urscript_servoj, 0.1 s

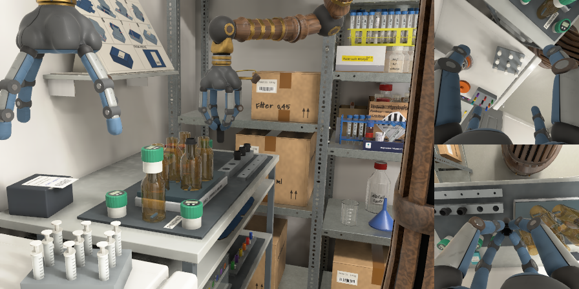R joints 58 55 -112 113 49 -87 10, 521 -172 189, 0 0 -100, 60 80 0, 20, tips 0 -20 178, 20 -1 178, 1 20 178, -20 0 178. L joints 94 58 -102 121 57 -97 118, 476 451 291, 0 0 -100, -1 -100 0, 195, tips 0 110 179, 110 0 179, 0 -110 179, -110 0 179. Torso joints 673. Base. Camera -71 910 398, 48 -85 -22, -87 -49 1
servoj([1.0206, 0.9543, -1.9472, 1.9752, 0.8583, -1.5173, 0.1700]) # right
rq_move(228) # right
set_thumb([0.000, -0.020, 0.178]) # right
set_index([0.020, -0.001, 0.178]) # right
set_middle([0.001, 0.020, 0.178]) # right
set_ring([-0.020, 0.000, 0.178]) # right
servoj([1.6426, 1.0087, -1.7787, 2.1183, 0.9870, -1.6989, 2.0586]) # left
rq_move(0) # left
set_thumb([0.000, 0.110, 0.179]) # left
set_index([0.110, 0.000, 0.179]) # left
set_middle([0.000, -0.110, 0.179]) # left
set_ring([-0.110, 0.000, 0.179]) # left
set_torso([0.673])
set_base([0.000, 0.000, 0.0000])

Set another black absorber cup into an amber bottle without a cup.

servoj([0.9236, 0.9452, -1.8648, 2.0267, 0.8885, -1.6154, 0.2569]) # right
rq_move(248) # right
set_thumb([0.000, -0.013, 0.174]) # right
set_index([0.008, 0.000, 0.172]) # right
set_middle([0.000, 0.008, 0.172]) # right
set_ring([-0.009, 0.000, 0.173]) # right
set_base([0.000, 0.000, -0.0002])
